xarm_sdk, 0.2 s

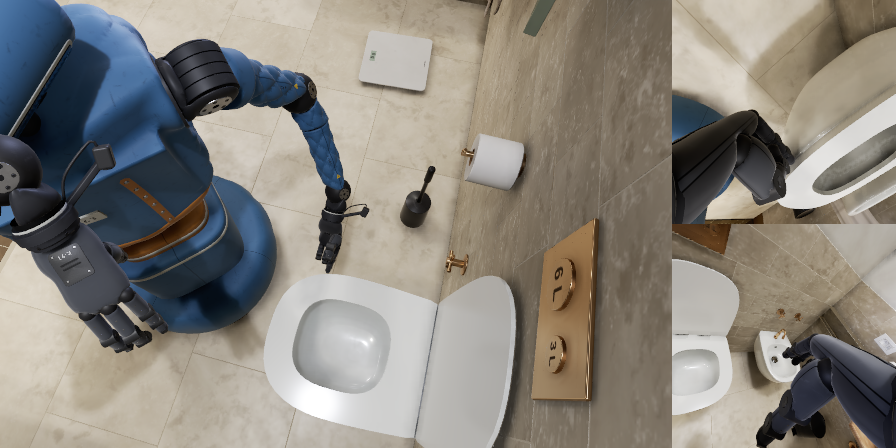R 431 28 590, 0 0 -100, 100 0 0, 96, tips 17 -13 122, 29 106 123, 6 107 125, -18 107 121. L 372 341 -23, 70 -71 0, 0 0 100, 0, tips 23 -44 81, 23 -47 124, 6 -44 75, -13 -40 67. Camera 681 200 1168, -32 18 -93, 50 86 -1
right.set_servo_cartesian([430.7, 28.1, 589.8, -179.9, 0.1, 90.0])
right.set_gripper_position(850)
right.move_thumb(16.8, -12.7, 121.9)
right.move_index(29.1, 105.9, 123.5)
right.move_middle(5.6, 107.0, 124.6)
right.move_ring(-18.0, 106.8, 121.1)
left.set_servo_cartesian([371.9, 341.1, -22.6, 90.0, -0.1, 44.6])
left.set_gripper_position(0)
left.move_thumb(23.3, -43.7, 80.7)
left.move_index(23.5, -47.3, 123.9)
left.move_middle(5.6, -43.8, 74.8)
left.move_ring(-13.1, -40.3, 67.1)

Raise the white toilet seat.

right.set_servo_cartesian([430.8, 28.3, 589.8, -179.8, 0.1, 90.0])
left.set_servo_cartesian([376.5, 336.6, -22.2, 90.0, 0.0, 44.1])
left.move_thumb(23.3, -44.1, 80.7)
left.move_index(23.5, -46.5, 123.9)
left.move_middle(5.6, -43.6, 74.9)
left.move_ring(-13.1, -40.3, 67.0)
